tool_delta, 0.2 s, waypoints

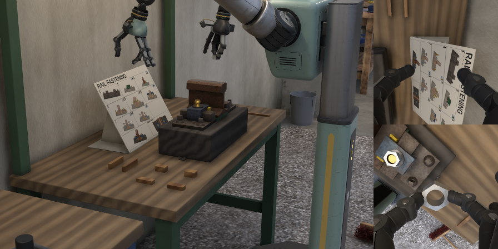R 130 419 2360, -15 99 -6, -34 1 94, 26, tips 0 -23 144, 23 79 145, 0 21 145, -23 78 145. L -219 371 2027, -32 95 0, -86 -29 41, 54, tips 0 37 145, 23 -102 129, 0 -35 146, -23 -100 131. Base. Camera 752, 0 30 95, 100 0 0

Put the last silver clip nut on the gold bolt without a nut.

R533459506504500484485t500519492i500501500m500471487r500500500 L500500500500500500499t500500500i500500500m500500500r500497497 B500500500
